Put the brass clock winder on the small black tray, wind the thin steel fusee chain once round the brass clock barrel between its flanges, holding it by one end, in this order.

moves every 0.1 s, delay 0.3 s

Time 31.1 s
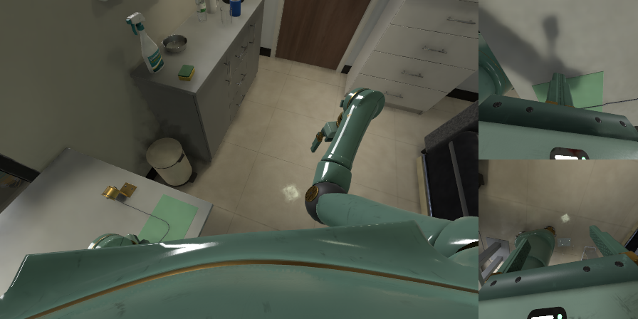C561 R582645342501600500600499508110e547602280 L424675257500600500433500574000e443602189

hold
hold
hold
hold
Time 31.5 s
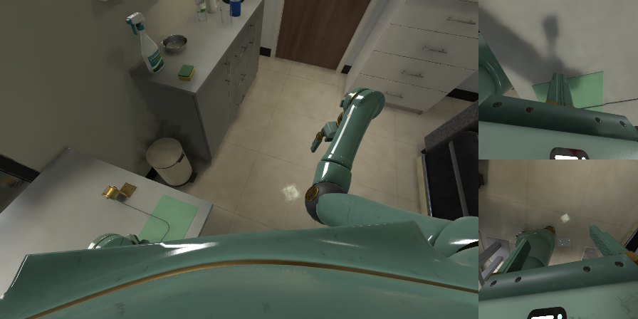C561 R582645342501600500600499508110e547602280 L424675257500600500433500574000e443602189

hold
hold
hold
hold
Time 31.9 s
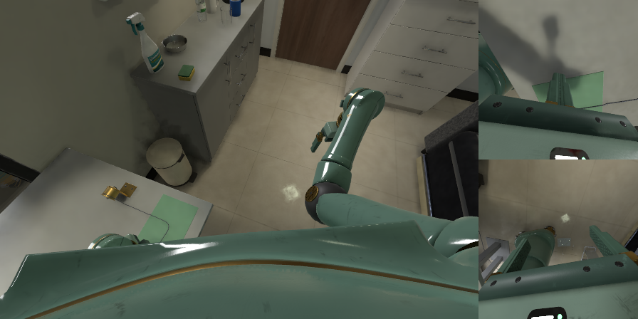C561 R582645342501600500600499508110e547602280 L424675257500600500433500574000e443602189

hold
hold
hold
hold
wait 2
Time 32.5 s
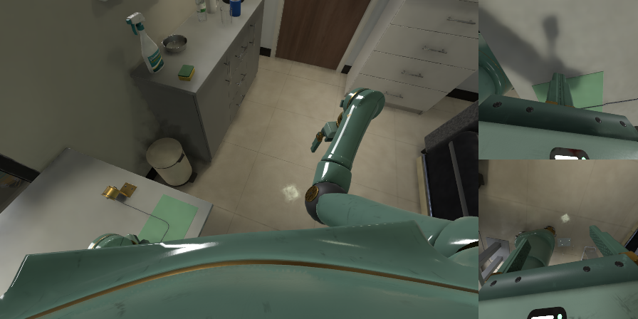C561 R582645342501600500600499508110e547602280 L424675257500600500433500574000e443602189

hold
hold
hold
hold
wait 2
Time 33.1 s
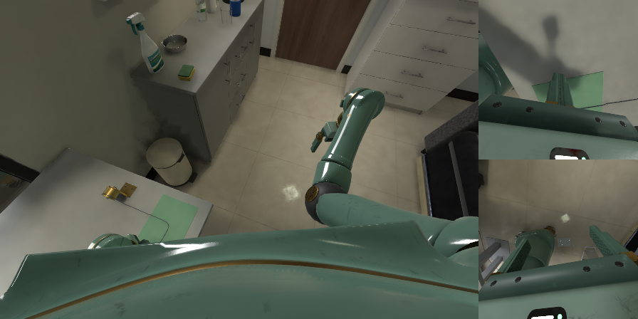C561 R582645342501600500600499508110e547602280 L424675257500600500433500574000e443602189

hold
hold
hold
L495500505500504500500
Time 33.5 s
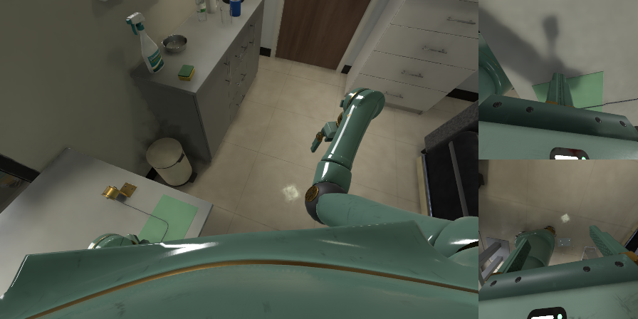C561 R582645342501600500600499508110e547602280 L424675257500600500433500574000e443602189

L489500511500508500500
L483500515500511500500
L481500518500514500500
L480499518500515500500
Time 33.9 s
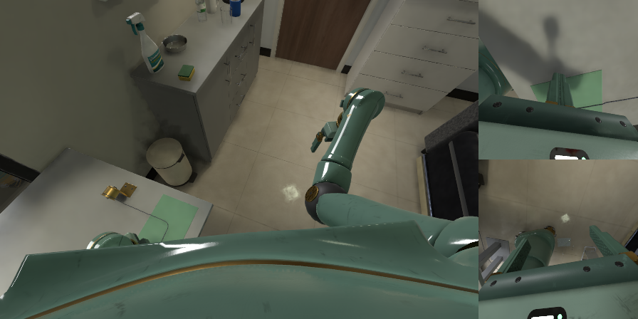C561 R582645342501600500600499508110e547602280 L423675258500600500436500577000e442603190

L480499518500514500500
L479500519500514500500
L479500519500515500500e472502517
L479499519500515500500
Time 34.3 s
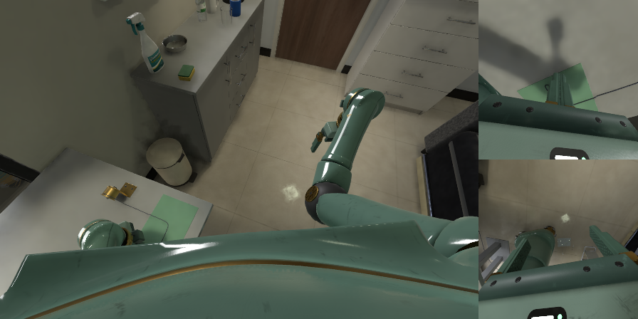C561 R582645342501600500600499508110e547602280 L415675266500600500453500588000e433606196

L479499519501514499500
L480500519501514499500
L480500518500515500500
L480499518500515500500
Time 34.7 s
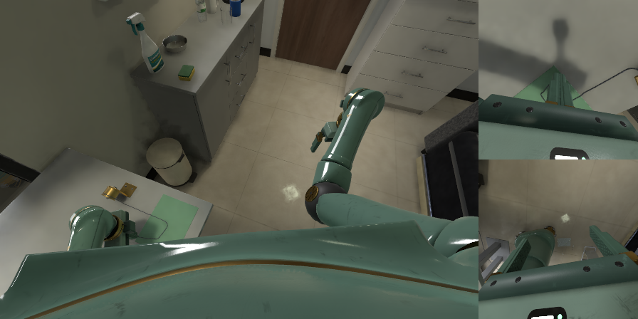C561 R582646342501600500600499508110e547602280 L406675274500600500473500596000e421607204

L480499517500514500500
L479500516500513500500
L478500514500513500500
L478499511501513500500
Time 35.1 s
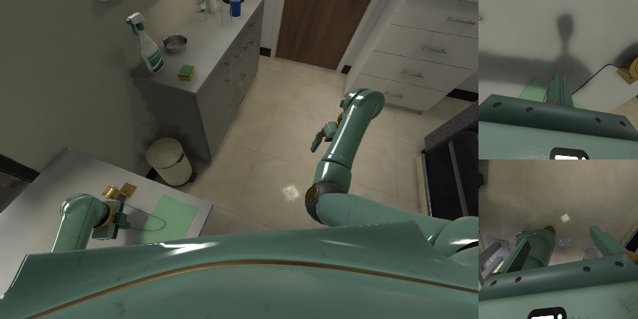C561 R582646342501600500600499508110e547602279 L397675283500600500495500600000e412607212

L479499509501513500500
L479499508500513500500
L478499509500512500500
L478499508500512500500
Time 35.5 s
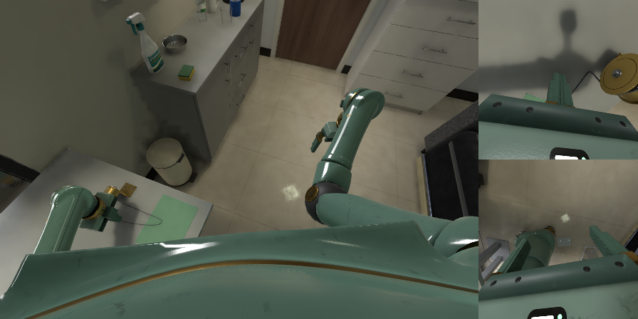C561 R582646342501600500600499508110e547602279 L387675288500600500515500599000e404605218

L478499508500512500500
L478499508500512500500
L478499508500512500500
L479499509501512500500
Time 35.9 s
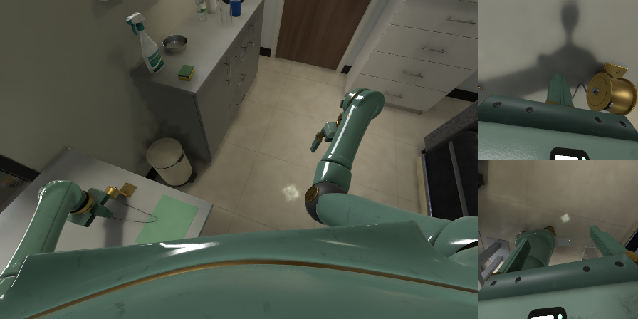C561 R582646342501600500600499508110e547602279 L378675292500600500534500594000e398602224

L479498509501512500500
L483498511500512500500
L488498514500512501500
L495497517500512501500
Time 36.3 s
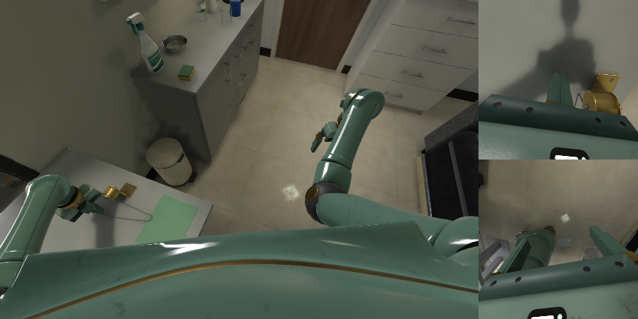C561 R582646342501600500600499508110e547602279 L369675296501600500551500586000e393599230

L500496519500511500500
L502496521500511500500
L503497521500511500500
L504496521500511500500
